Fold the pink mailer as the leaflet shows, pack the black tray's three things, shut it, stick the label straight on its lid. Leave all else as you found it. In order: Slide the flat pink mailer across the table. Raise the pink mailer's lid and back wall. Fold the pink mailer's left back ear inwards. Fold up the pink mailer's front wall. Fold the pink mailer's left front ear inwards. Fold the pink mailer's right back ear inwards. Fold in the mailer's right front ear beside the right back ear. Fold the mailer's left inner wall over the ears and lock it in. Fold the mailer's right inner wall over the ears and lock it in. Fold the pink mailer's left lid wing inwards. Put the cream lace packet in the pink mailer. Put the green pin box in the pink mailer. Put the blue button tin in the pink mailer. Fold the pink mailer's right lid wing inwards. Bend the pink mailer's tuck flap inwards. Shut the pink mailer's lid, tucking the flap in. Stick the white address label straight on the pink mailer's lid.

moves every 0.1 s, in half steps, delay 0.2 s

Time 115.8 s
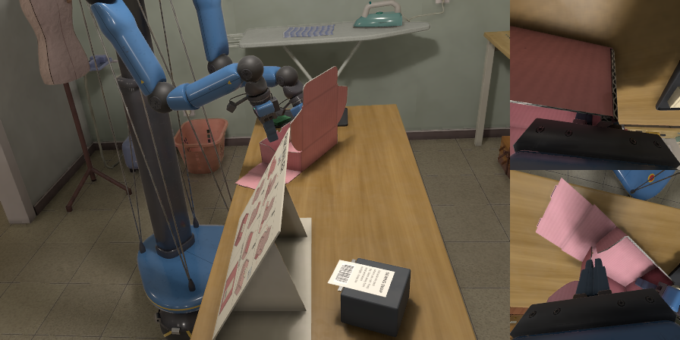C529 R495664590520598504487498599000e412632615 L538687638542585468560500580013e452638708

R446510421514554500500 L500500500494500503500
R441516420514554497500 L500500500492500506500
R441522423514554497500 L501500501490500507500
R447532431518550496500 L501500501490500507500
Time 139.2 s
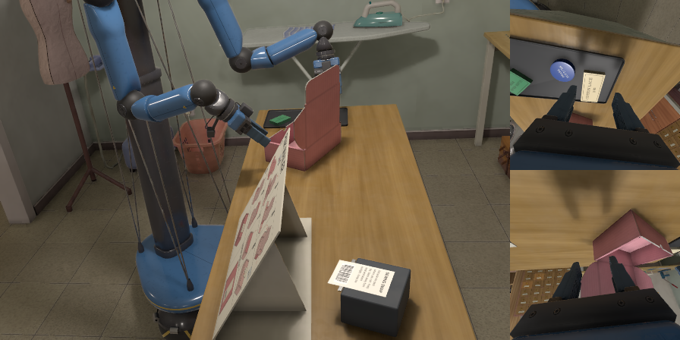C529 R491660584571569510482505598052e386638623 L553670692506595470599490487066e472635711

R499500499499496499500
hold
hold
hold
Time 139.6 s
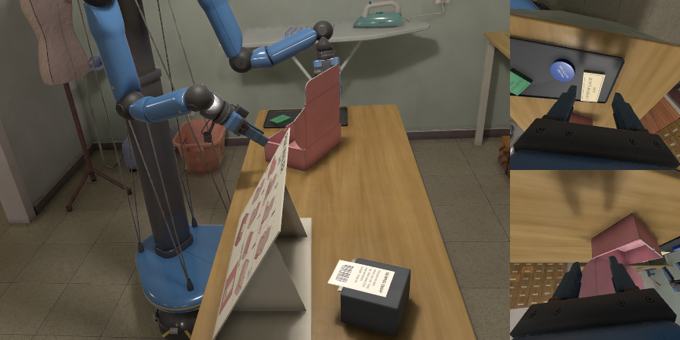C529 R490660583573567513477507597052e385638623 L553671692506595470599490487066e472635711

hold
R499500501 L499498501
R497500503 L497496503
R497500503
L497498500
hold
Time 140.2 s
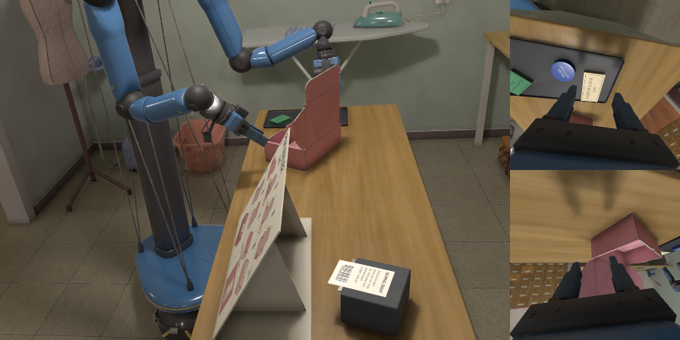C529 R490660584573567513477507597052e385638623 L553670692506595470599490487066e472635711

hold
L500510494501500501503
L498524487504500504500
L498540479506502508500
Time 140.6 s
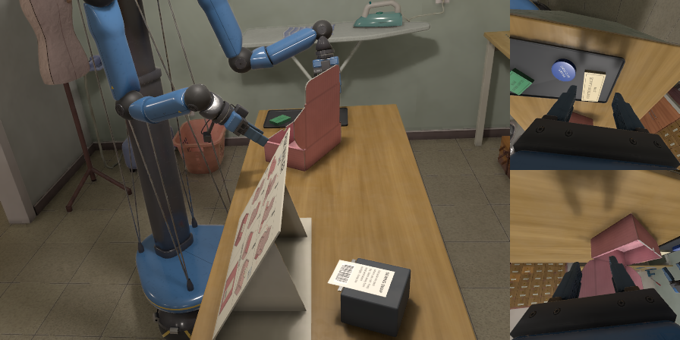C529 R490660584573567512477507597052e385638623 L553671692505595470599491487066e472635711

L498550473507502510500
L498552476506502508500
L498546482506500506500
L499536490503500503500
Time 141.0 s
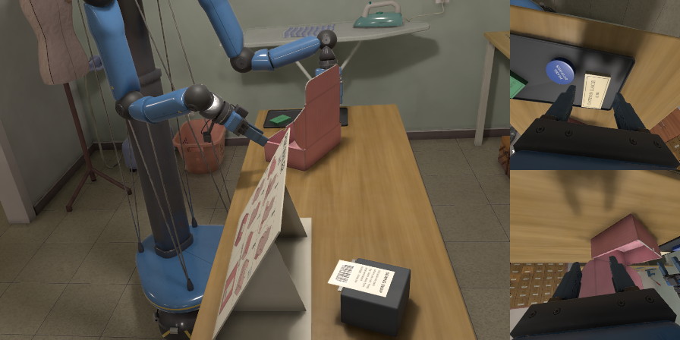C529 R490660584573567512477507597052e385638623 L552680687499597474599497486069e474634710

L497528494
L500518497
L499512499
hold
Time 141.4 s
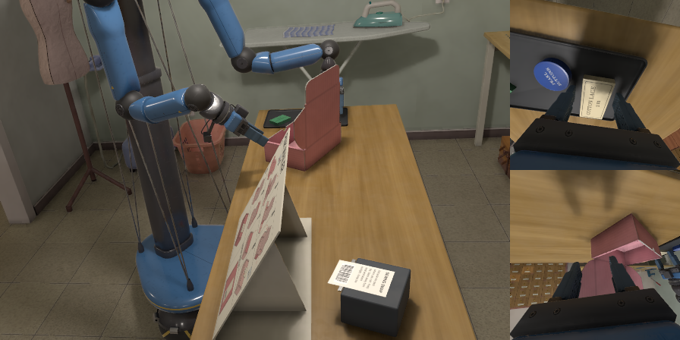C529 R490660584573567512477507597052e385638623 L552688685497597476599500486069e474634709

L500502500
L500500500500500500497
L500498500500500500496
hold
hold
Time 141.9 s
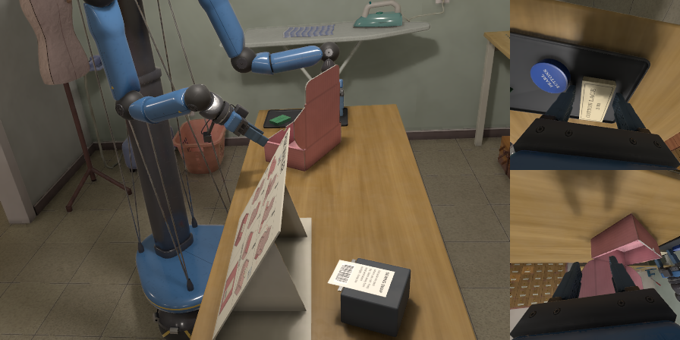C529 R490660584573567513477507597052e385638623 L552689685497597476599499486069e474634709

L500500500500500500497
hold
L500500500500500500497
hold
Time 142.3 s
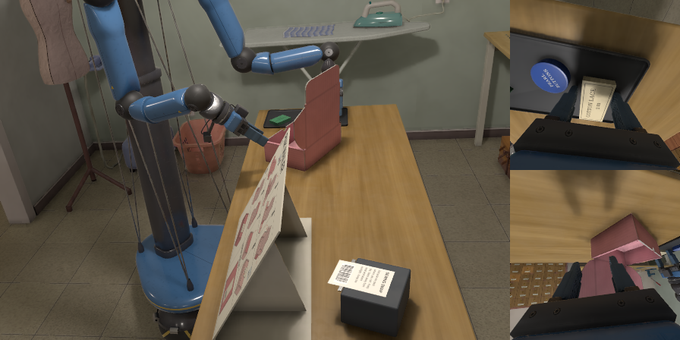C529 R490660584573567513477507597052e385638623 L552689685497597476599499486062e474634709

L499500501500500500497
hold
L500500500500500500497
hold
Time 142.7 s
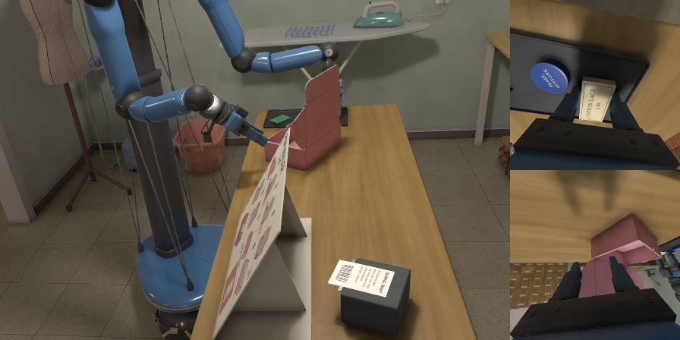C529 R490660584573567513477507597052e385638623 L552689685497597476599499486056e474634709

L500498500500500500497
hold
hold
hold
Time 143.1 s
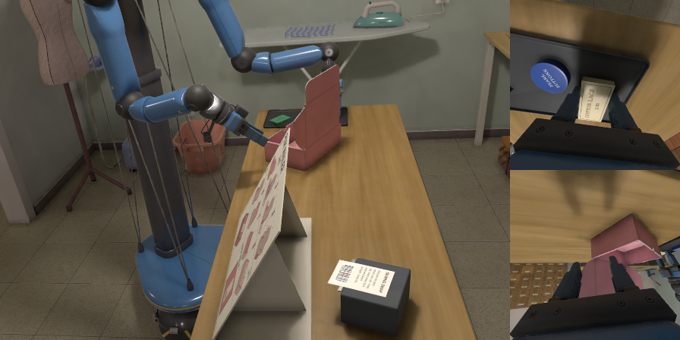C529 R490660584573567513477507597052e385638623 L552689685497597476599499486051e474634709

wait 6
L500498500
L500488500497500497500
L500474500497500494500
L499458501494500492500
L499446499493500490500
L497452500494500492500
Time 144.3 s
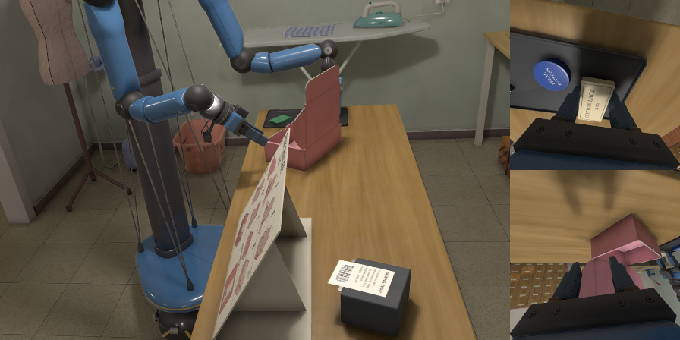C529 R490660584573567513477507597052e385638623 L552685685500597474599496486051e472635709

L500466500494500494500
L500484500
hold
hold
